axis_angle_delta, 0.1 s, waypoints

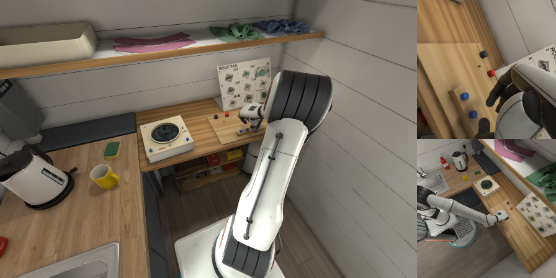R 594 -388 64, 17 -34 -93, 95 32 5, 13, tips 24 42 155, 25 91 157, 9 62 105, -14 57 94, -30 56 84. Camera 15 123 725, 63 -27 -73, -40 -92 0

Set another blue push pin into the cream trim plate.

position: 0.0 -0.1 -0.4; rotation: -0.27 -0.57 0.78 0.7; gripper: 1.3; thumb: 0.0 0.1 -0.1; index: 0.0 -0.1 0.0; middle: 0.0 0.0 0.0; ring: 0.0 0.0 0.0; little: 0.0 0.0 0.0
